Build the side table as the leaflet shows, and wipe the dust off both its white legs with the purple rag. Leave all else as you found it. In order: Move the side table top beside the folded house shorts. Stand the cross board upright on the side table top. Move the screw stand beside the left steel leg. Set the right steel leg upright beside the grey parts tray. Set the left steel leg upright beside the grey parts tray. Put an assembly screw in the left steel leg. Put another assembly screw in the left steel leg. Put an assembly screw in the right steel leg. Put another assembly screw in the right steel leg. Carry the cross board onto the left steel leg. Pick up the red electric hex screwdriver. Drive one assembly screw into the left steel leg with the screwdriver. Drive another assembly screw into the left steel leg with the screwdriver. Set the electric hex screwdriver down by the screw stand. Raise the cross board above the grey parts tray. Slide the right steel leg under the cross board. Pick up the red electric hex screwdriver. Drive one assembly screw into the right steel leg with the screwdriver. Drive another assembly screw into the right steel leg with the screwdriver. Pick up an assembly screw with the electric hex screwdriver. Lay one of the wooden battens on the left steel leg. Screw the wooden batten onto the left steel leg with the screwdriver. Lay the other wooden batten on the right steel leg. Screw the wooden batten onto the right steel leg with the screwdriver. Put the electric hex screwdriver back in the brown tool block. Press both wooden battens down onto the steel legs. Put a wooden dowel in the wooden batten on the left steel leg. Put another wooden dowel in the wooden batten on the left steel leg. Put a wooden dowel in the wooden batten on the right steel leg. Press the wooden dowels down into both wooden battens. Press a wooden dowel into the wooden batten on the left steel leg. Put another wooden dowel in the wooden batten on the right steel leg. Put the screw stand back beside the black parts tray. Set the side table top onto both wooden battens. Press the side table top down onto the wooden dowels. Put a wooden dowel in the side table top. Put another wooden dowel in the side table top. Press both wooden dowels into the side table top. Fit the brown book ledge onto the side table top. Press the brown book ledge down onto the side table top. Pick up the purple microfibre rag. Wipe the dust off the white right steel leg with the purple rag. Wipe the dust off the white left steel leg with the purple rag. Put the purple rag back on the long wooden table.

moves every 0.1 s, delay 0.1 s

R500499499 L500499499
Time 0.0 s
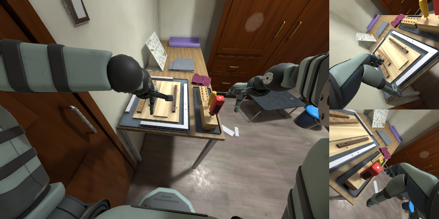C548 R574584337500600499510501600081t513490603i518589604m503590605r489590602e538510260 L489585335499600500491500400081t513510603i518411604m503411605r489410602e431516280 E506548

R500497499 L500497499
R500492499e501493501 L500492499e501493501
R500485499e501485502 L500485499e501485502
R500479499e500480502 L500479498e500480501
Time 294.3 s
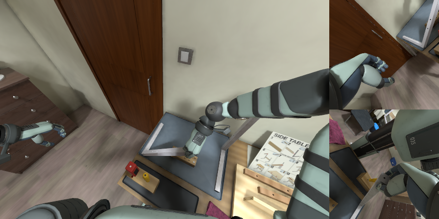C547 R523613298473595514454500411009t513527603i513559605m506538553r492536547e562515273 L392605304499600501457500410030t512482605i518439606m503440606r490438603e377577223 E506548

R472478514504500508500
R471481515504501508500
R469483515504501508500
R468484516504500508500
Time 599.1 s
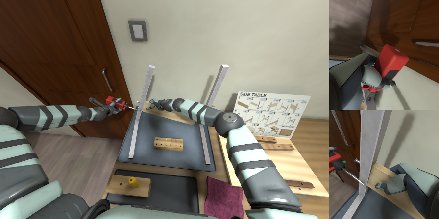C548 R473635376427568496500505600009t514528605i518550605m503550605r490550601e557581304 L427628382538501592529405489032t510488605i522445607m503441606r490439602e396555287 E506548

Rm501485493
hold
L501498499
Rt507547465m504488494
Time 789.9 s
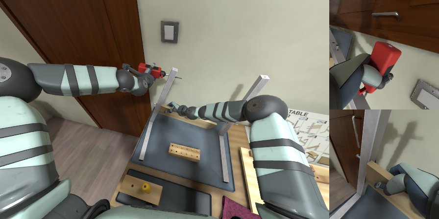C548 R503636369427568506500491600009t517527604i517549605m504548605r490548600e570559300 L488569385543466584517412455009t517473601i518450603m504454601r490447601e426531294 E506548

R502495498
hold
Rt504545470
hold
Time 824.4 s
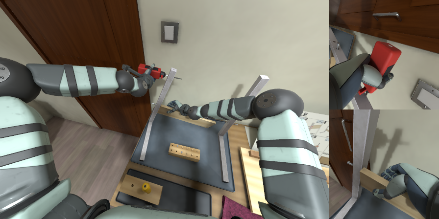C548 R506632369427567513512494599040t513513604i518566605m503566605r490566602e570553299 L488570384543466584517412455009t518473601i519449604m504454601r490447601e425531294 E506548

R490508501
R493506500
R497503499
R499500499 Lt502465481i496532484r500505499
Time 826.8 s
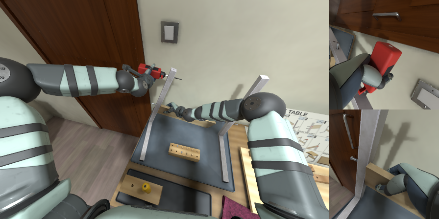C548 R502636369427567513512494599010t513526604i518548605m504549605r489550602e567556301 L488570384543466584517412455009t517473601i519449604m504454601r490446601e425531294 E506548

Rt508546468i498473484
Rm501484492r501492497
hold
hold
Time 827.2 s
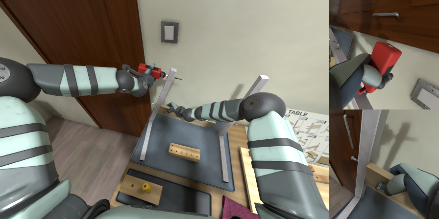C548 R502636369427567513512493599009t513526604i517548605m503549605r490550602e567556301 L488570384543466584517412455009t517473601i519449604m504454601r490446601e425531294 E506548

hold
hold
hold
hold
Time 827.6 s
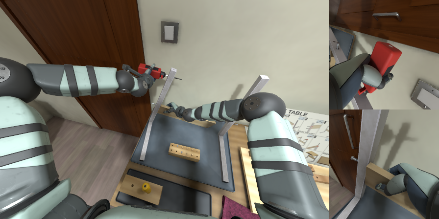C548 R502636369427567514512493599009t513526604i517548605m503549605r490550602e567556301 L488570384543466584517412455009t517473601i519449604m504454601r490446601e425531295 E506548

R501499499497499501500
R501499500495499501500
R501499501494499501500 L500498497
R501499501494498501500
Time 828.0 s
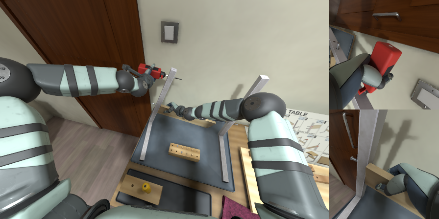C548 R502636370427567509511499599010t512526604i517548605m503549605r490550602e567556301 L488570384543466584517412455009t517473601i519449604m504454601r490446601e425531294 E506548

R501499500494498501500
R501499501494498501500 L501499498
R501499501493498501500
R501499501493498501500 L501499497
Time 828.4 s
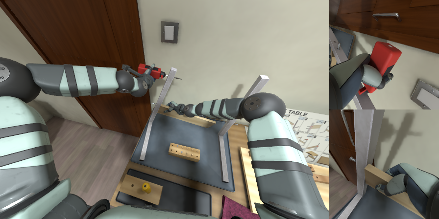C548 R502636370426567502508506599010t512525604i517547605m503550605r490550602e567557301 L488570384542465584517412455009t518473601i519449604m504454601r490446601e425531295 E506548

R501499501493497501500
R501499501492497501500t510547467i499475485m501483491 L501498496
R501500501491497501500
R501500501491497501500
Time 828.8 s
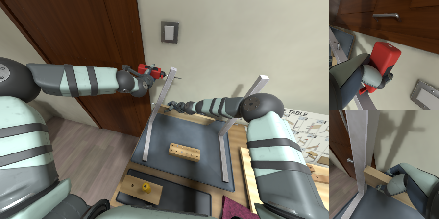C548 R502636371426567496506512599010t511526604i517547604m505550605r490552602e567557301 L488570384542465584517412455009t518473601i519449604m504454601r490446601e425531294 E506548

R501499500491497501500 L502498496
R501500500491496501500
R501500501490495501500 L502499495
R501500501490496501500i498476486m497481490r500488495
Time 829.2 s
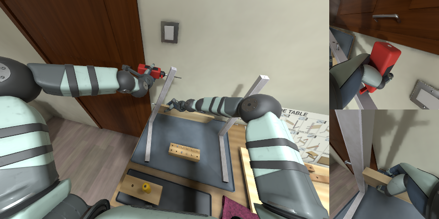C548 R502636372425565489503520598010t510526604i518547604m507551605r490554603e566559301 L488569384541465584518413455009t518473601i519449604m504454601r491445601e426531295 E506548

R501500500491497501500 L503499495
R501500499493497500500
Rt514546468i498477487r500488495 Lt504465482r500508497
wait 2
R501500500492496499500t515546468r501489496
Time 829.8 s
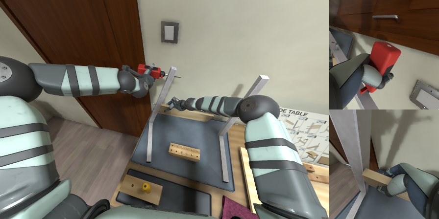C548 R502635372424564488503522598011t509526604i518547604m506551605r489555602e566559301 L488570384540465584519413455009t519473601i519449604m504453601r491445601e426531295 E506548

R501500500490495499500 L503498494
R501500501488495499500
R501500501488495499500t515546468m499479489r500489496
R501500501488495499500 L504498493m500504498r500507498
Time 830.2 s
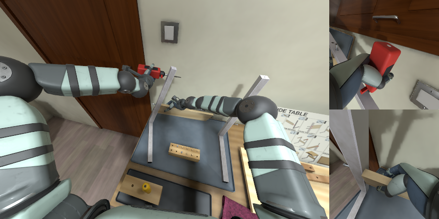C548 R502635372424563483501526596011t509526604i518547604m506552606r490556602e566561302 L487570384540465585519413455009t519473601i519449604m504453601r491445601e426531295 E506548

R501500500488495499500
Rt517546468r500489496
R502501499
hold
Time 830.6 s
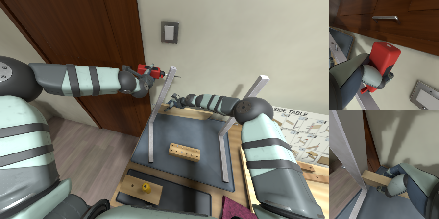C548 R502635373425562478498532595012t508526603i518546604m503553606r490556602e565562302 L487569384540465585519413455009t519473601i519449604m504453601r491445601e427531294 E506548

Rt518547467i499478488r500490497
hold
hold
hold
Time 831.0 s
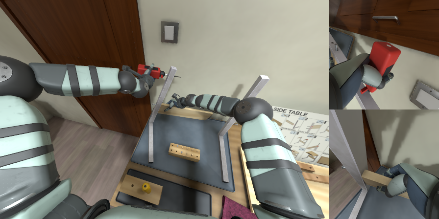C548 R502635373425562478498532595012t508525603i517546604m503553606r489556602e565562302 L487569384540464585519413454009t519473601i520449604m504453601r491445601e427531295 E506548

R502501499491497498500
R501501500488496498500
R501501501487495498500m502477487
R501501501488495498500
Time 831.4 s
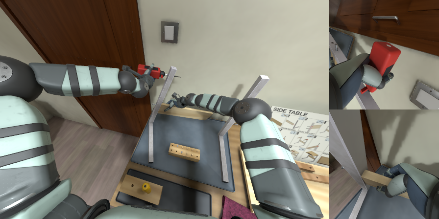C548 R502635373425561474497536593012t508525603i517546604m503553606r489556602e564564303 L487569384540464585520413454009t519473601i520449604m504453601r491445601e427531295 E506548

hold
hold
R502500499492497498500
hold
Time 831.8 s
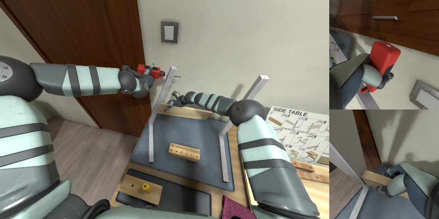C548 R501635374426561471496538592012t508525603i517546604m503553606r490556602e563565303 L487569384540464585520413454009t519473601i520449604m504453601r491445601e427531295 E506548

hold
hold
hold
R502501498496498499500
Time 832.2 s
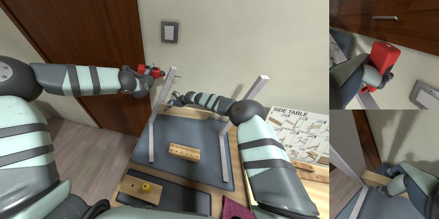C548 R502635374426561471496539592012t508525603i517546604m503553606r490557602e563565303 L487569384540464585520413454009t519473601i520449604m504453601r491445601e427531295 E506548

R502500496498499499500 Lt502466483i495532485m499505498
R502500496500500499500
R501500496501501499500
R501500495502501499500
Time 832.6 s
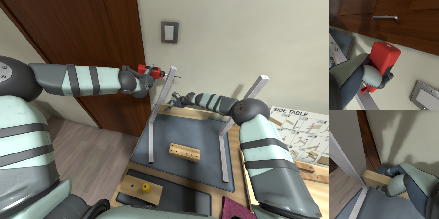C548 R502636373425561475497535594011t509525604i517546604m503552606r489555601e564563302 L488569383540465585519413455010t518473601i520448604m503453601r491445601e427531294 E506548

R501500495503501499500 L502498495
R501500496504502500500 L501498498
R500500497505503500500t516548466i499479489 L500498501
R500500497505503500500 L496498503t503465482i495533483m500503498
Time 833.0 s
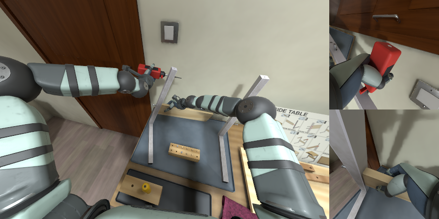C548 R502636372424563482499526597011t510525604i517546604m502551606r489553601e566560302 L488569384541465584518413455010t518473601i519448604m503454601r491446601e426531294 E506548

R500500497505503500500 L491497505
R500500497506503500500 L484496507
R500500496506503501500t514547466i498477487 L478495507
R499501496506504501500 L475493505
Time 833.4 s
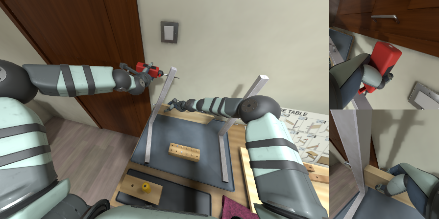C548 R502636371424564490502518598010t513526604i518547605m502550605r489552601e567559302 L484569386542465584517412455009t517473601i519449603m503454600r490446601e422532294 E506548

R500501496506504501500 L475493503
R500501496506504501500 L475493502
R500501497506504501500 L475493501
L476493501
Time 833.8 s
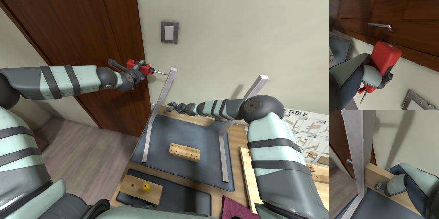C548 R502636370423564500505507600010t515526604i518547605m502548605r489550600e569559301 L472566389542466584517412455009t517473601i519449603m503454600r490446601e412534289 E506548

L479494500
R501501499 L486496500
L494497500
L498497500
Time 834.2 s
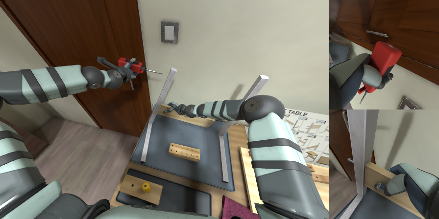C548 R502636370423564501506505600009t516526604i518547605m502548605r489549600e569559301 L464565389543466584517412456009t517473601i519449603m503454600r490446601e408535287 E506548

Rt509546467i498476486m503482488r500498500
L501498498
hold
Rr501497499
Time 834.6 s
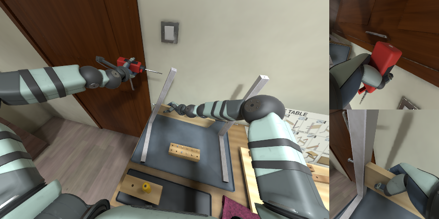C548 R502636370423564501506505600009t516526604i518547605m502548605r489549600e569559301 L463564390543466584517412455009t517473601i519449603m503454600r490446601e407535286 E506548

R501501499
hold
hold
hold
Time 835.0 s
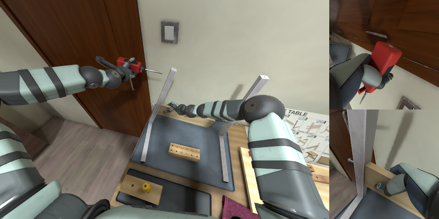C548 R502636370423564501506505600009t516526604i518547605m502548605r490549600e569559301 L463564389542466584517412455009t517473601i519449603m503454600r490446601e407535286 E506548

hold
Rt508546468 L502498499
hold
hold
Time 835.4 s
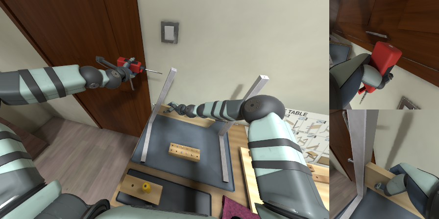C548 R502636370423564501506505600009t515526604i518547605m502548605r490549600e569559301 L464564390543466584517412455009t517473601i519449603m503454600r490446601e407535286 E506548

L501499499
Ri499475486m503481487
hold
L501499499
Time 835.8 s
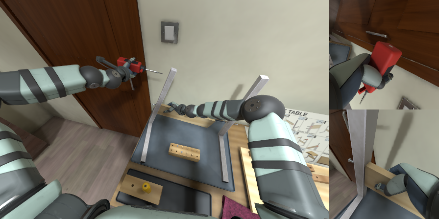C548 R502636370423564501506505600009t515526604i517547605m502548604r490549600e569559301 L464564390543466584517412455009t517473601i519449603m503454600r490446601e407535286 E506548

L499502498500500501500
L495508497499500502500
L486520496498500503500
L478532494498500503500
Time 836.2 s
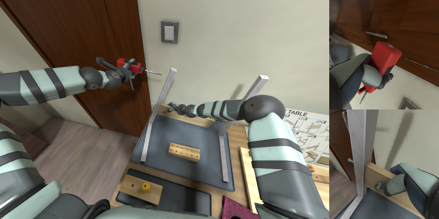C548 R502636370423564501506505600009t515526604i517547605m503548604r490549600e569559301 L462567389543467584518412456009t517473601i519449603m503454600r490446601e405537286 E506548

L474540492499500504500
L473544491500500504500t505465481i496532484
Rt507546469r500497500 L473545490500499503500
L474545490500499503500
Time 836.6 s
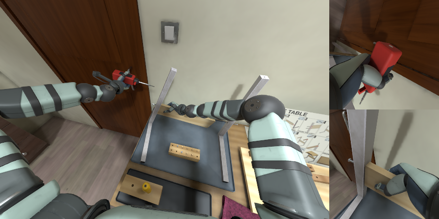C548 R502636370423564501506505600009t515526604i517547605m503548604r490549600e569559301 L450586386545470585523413457009t518473601i519449604m503454600r490446601e397547284 E506548

L479542491500499503500
L484536492500498502500
Rr500496499 L495525494
L505514496
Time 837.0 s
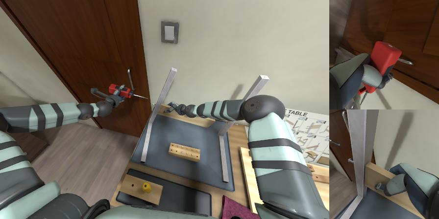C548 R502636370423564501506505600009t514526604i517547605m503548604r489549601e569559301 L442603383543472586527413458009t518473601i519449604m503454600r490447601e393556285 E506548

L508505498499500501500
L507501499
hold
hold
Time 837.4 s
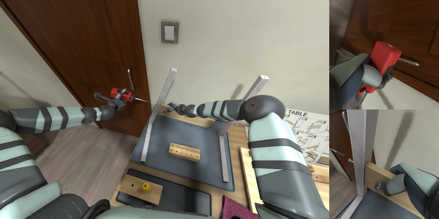C548 R502636370423564501506505600009t514526604i517547605m503548604r489549601e569559301 L444606382544473586528413458009t518473601i519449604m503454600r490447601e395556287 E506548

hold
hold
hold
hold
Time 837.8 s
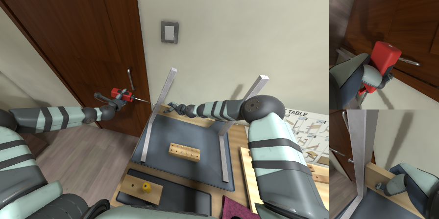C548 R502636370423564501506505600009t514526604i517547605m503548604r489549601e569559301 L444606382544473586528413458009t518473601i519449604m503454600r490447601e395556287 E506548

Rt506546469m502480486r501495499
hold
hold
hold
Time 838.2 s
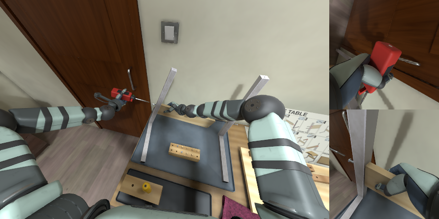C548 R502636370423564501506505600009t514526604i517547605m503548604r489549602e569559301 L444606382544473586528413458009t518473601i519449604m503454600r490447601e395556287 E506548

Rr501494498 L504500498
L507501497
L508502497500501501500
L507501498
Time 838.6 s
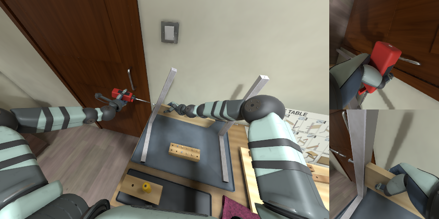C548 R502636370423564501506505600009t514526604i517547605m503548604r489549602e569559301 L445607382544473586528413458009t518473601i519449604m503454600r490447601e395556287 E506548

L504500498
hold
hold
Lt503465482m501502500
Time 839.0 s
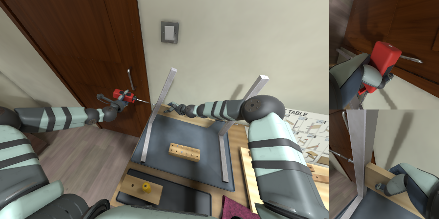C548 R502636370423564501506505600009t514526604i517547605m503548604r490549602e569559301 L447608381544473585528414458009t518473601i519449604m503454600r490447601e396556288 E506548

hold
hold
Lm500504499r500505499
hold
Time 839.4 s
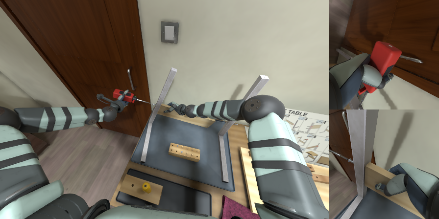C548 R502636370423564501506505600009t514526604i517547605m503548604r490549602e569559301 L447608381544473585528414458009t518473601i519449604m504454601r491447601e396556288 E506548

hold
L503499499
Rt505546470r500493497 L504499499
L505500499
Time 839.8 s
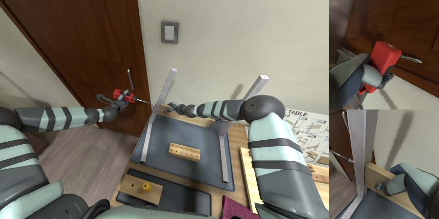C548 R502636370423564501506505600009t514526604i517547605m503548604r490549602e569559301 L447608381544473585528414458009t518473601i519449604m503454601r490446601e396556289 E506548

L505500499
L505500499
L505500499
R500502499 L505500499
